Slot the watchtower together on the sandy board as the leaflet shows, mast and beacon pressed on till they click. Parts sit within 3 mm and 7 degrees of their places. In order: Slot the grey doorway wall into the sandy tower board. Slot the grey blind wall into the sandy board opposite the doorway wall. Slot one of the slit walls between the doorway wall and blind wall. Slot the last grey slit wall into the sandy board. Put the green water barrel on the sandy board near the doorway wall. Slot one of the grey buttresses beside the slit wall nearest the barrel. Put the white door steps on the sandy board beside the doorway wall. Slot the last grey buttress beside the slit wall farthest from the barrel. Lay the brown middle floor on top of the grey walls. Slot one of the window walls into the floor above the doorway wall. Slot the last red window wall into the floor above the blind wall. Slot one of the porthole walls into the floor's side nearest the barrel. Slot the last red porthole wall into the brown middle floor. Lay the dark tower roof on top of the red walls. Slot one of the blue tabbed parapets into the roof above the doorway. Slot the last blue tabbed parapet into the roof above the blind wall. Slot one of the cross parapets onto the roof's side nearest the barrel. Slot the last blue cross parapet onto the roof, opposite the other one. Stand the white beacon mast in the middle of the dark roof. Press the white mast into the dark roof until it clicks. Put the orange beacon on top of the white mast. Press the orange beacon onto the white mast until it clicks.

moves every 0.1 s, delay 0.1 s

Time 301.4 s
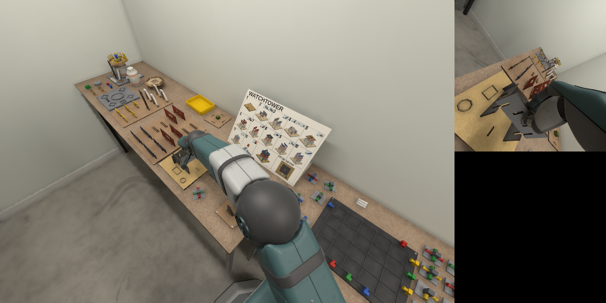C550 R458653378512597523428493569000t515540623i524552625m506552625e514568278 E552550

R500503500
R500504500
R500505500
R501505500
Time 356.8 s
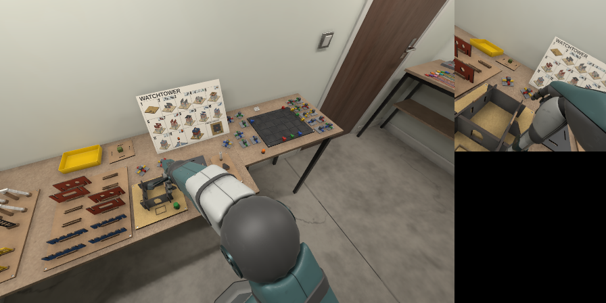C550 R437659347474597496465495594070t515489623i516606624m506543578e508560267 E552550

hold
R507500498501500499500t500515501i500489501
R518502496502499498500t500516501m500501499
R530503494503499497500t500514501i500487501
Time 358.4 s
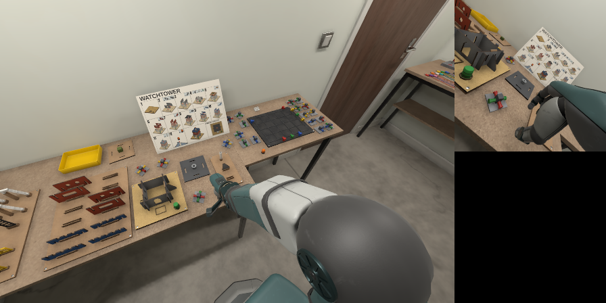C550 R487665337492599512461485591029t515516624i515577625m506544574e528546260 E552550

R501500501
R500500500
B501500500
B504500500
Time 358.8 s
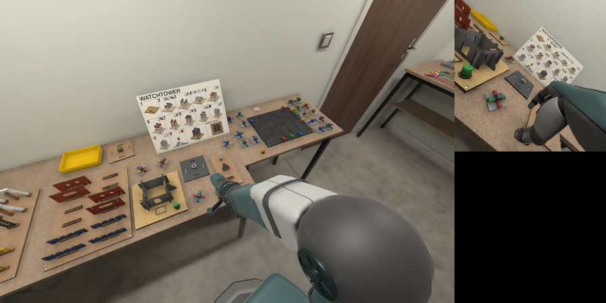C550 R488665338492599513461485591030t515515624i515578625m506544574e528546260 E552550

B508500501
R501500501500500500500 B512500501
B516500501
R500500500 B521500501
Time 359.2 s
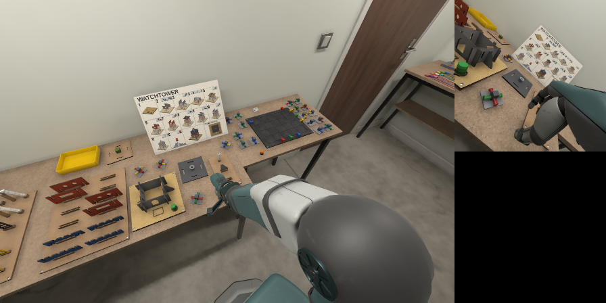C550 R488665338492599513461485591030t515515624i515578625m506544574e528546260 E552550

B525500502
B529500502
B532500502
B536500502
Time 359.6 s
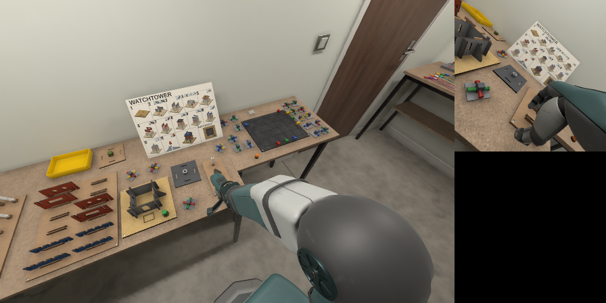C550 R488665338492599513461485591030t515515624i515578625m506544574e527546259 E552550

B540500502
B543500503
B547500503
B550500503
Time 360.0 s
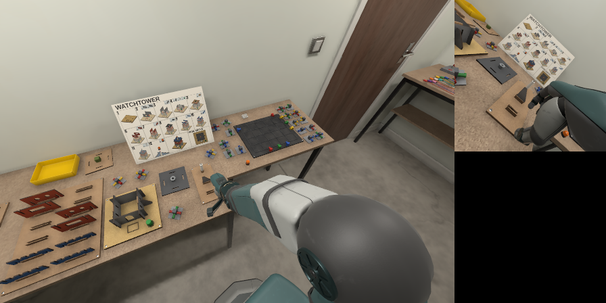C550 R488665338492599513461485591030t515515624i515578625m506544574e528546261 E552550

B554500503
B556500503
B559500504
B561500504
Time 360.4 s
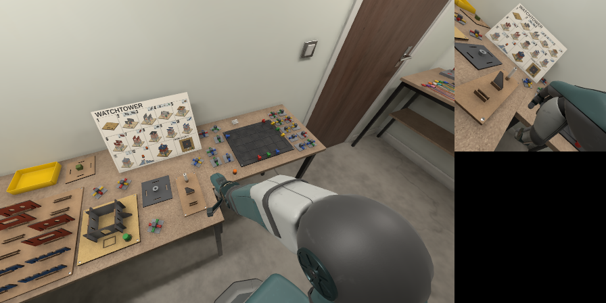C550 R488666338492599513461485591030t515515624i515578625m506544574e528546260 E552550

B564500504
B566500504
B568500504
B570500504
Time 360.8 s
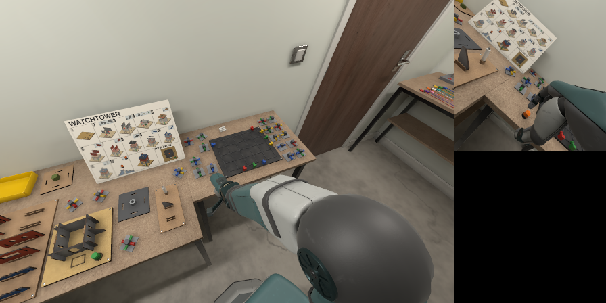C550 R488666338492599513461485591030t515515624i515578625m506544574e525546258 E552550

B571501504
B572501504
B574500503
B574500502
